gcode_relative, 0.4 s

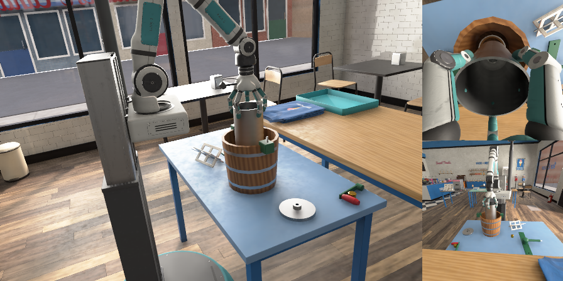R 429 35 1048, 0 0 -100, 81 58 0, 111, tips 0 -65 147, 62 -19 146, 37 51 147, -37 51 147, -61 -19 146. Base. Camera 38 -1109 1412, 18 91 -37, 97 -23 -10

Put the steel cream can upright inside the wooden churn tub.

G91 G1 X0.5 Y-0.9 Z-78.1 A0.0 B0.0 C0.0 S96.6
